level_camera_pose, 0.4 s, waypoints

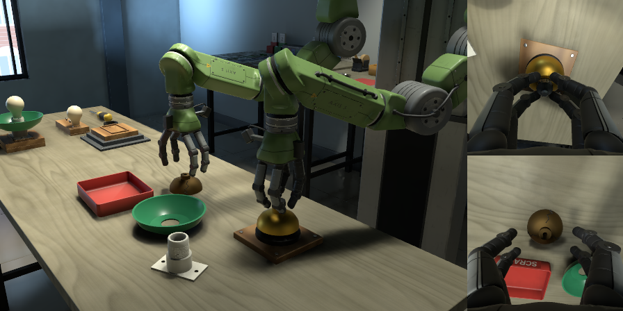R -128 410 1092, 0 100 0, 72 0 -69, 89, tips 19 -53 147, 18 52 147, -18 53 147, -18 -52 147. L 89 392 829, 0 100 0, 66 0 75, 14, tips 19 15 146, 18 -15 147, -18 -15 147, -18 15 147. Base. Camera 480, 0 33 94, 100 0 0
R468602523500600500572500431089t500500500i500500500m500500500r500500500 L522598457500600500566500575014t500500500i500500500m500500500r500500500 B500500500

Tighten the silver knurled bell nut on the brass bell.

L522598457501600500571499571004t500495500i500505500m500506500r500495500
